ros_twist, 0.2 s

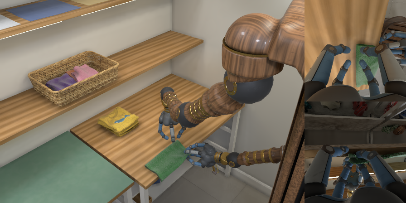R 525 -111 8, 94 14 -32, 12 72 68, 39, tips 0 -42 182, 17 -1 181, 0 17 181, -16 0 181. L 649 -114 58, -14 0 -99, -69 -71 10, 48, tips 0 34 179, 34 0 179, 0 -34 179, -34 0 179. Base. Camera -221 910 1196, 59 -59 -55, -72 -70 -3

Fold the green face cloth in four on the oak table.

right_twist: {linear: {x: 0.000, y: 0.000, z: 0.000}, angular: {x: 0.00, y: 0.00, z: 0.00}}
right_gripper: {position: 0.025}
right_thumb: {thumb_x: 0.000, thumb_y: 0.000, thumb_z: 0.000}
right_index: {index_x: -0.015, index_y: -0.002, index_z: 0.001}
right_middle: {middle_x: 0.000, middle_y: 0.010, middle_z: 0.000}
right_ring: {ring_x: -0.011, ring_y: 0.000, ring_z: -0.001}
left_twist: {linear: {x: 0.000, y: 0.000, z: 0.000}, angular: {x: 0.00, y: 0.00, z: 0.00}}
left_gripper: {position: 0.048}
left_thumb: {thumb_x: 0.000, thumb_y: 0.000, thumb_z: 0.000}
left_index: {index_x: 0.000, index_y: 0.000, index_z: 0.000}
left_middle: {middle_x: 0.000, middle_y: 0.000, middle_z: 0.000}
left_ring: {ring_x: 0.000, ring_y: 0.000, ring_z: 0.000}
cmd_vel: {linear: {x: 0.000, y: 0.000}, angular: {z: 0.00}}
